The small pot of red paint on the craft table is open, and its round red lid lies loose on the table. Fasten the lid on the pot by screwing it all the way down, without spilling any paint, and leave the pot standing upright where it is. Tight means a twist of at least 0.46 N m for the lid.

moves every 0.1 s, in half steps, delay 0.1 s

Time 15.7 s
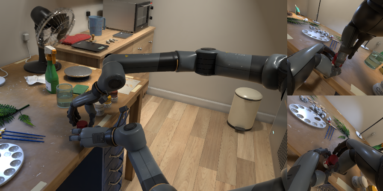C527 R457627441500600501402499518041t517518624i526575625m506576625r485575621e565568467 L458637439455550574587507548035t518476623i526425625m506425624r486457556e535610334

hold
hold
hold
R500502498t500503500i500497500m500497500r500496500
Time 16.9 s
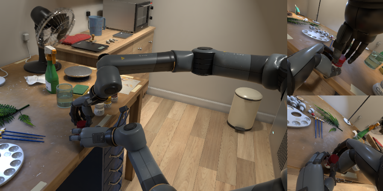C527 R458628440500600499422501563030t516526623i526572624m506572624r486567621e559566460 L458637439455550574587507548035t518476623i526425625m506425624r486457556e535611334

R500496500502592500500
R500498498502574500500t505529490i498479494m500488497r500498500
R500498498502554500500
R502496500500544500500t504526492i498481495m500489497
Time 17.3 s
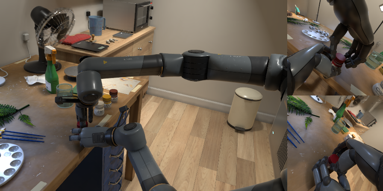C527 R457628440500600500477500597029t516526623i526572624m506572624r486567621e548565442 L458637439455550574587507548035t517476623i526425625m506425624r486457556e535610334

R500496500500542500500t504520495i499485497m500492498
R500498498500530498500t504522494
R503498496502512498500t504526492i499483496m500491497
Rt504529490i498480494m500490496
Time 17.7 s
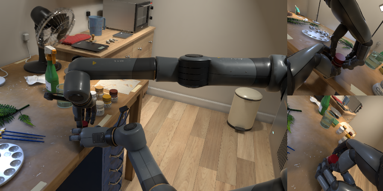C527 R457628440500600499507501600030t517525623i526571625m506571625r486566621e544563424 L458637439455550574587507548035t517476623i526425625m506425624r486457556e535610334

R502498502500500500500t504530489i498479494m500489496
hold
Rt503528490i498480494m500490497
Rt501514497i499490498m500495499
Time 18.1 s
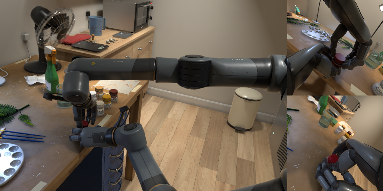C527 R458628440500600500508500600029t517526623i526571625m506571624r486566621e544563423 L458636439455550574588508548035t517476623i526425625m506425624r486457556e535611334

R500498500t500499500i500500501m500499500
R500498502500496500500t500499500i500501500m500501500r500501500
R500498500500490500500t500499500i500501500m500502500r500502500
R498498502500474500500t500499499i500502499m500502499r500503500
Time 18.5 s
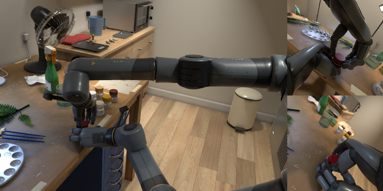C527 R458627440500600500507500600033t517523624i526573626m506572625r486566621e544563424 L458637439455550574587507548035t517476623i526425625m506425624r486457556e535611334

R497498504498452500500t500497500i500503500m500503500r500504500
R502502502498438500500t500494500i500504500m500504500r499509500
R504502503500428500500i500502500m500503500
R502502500500420500500t500497500i500499500m500501500
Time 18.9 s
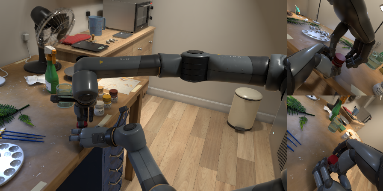C527 R457627440500600500475500597039t517520623i526576625m506575625r485571621e548564442 L458637439455550574587507548035t517476623i526425625m506425624r486457556e535610334

R500500500498414498500m500499500
R502500502498414498500t500501500
R499500504498414500500
R499500504498418500500e540518545
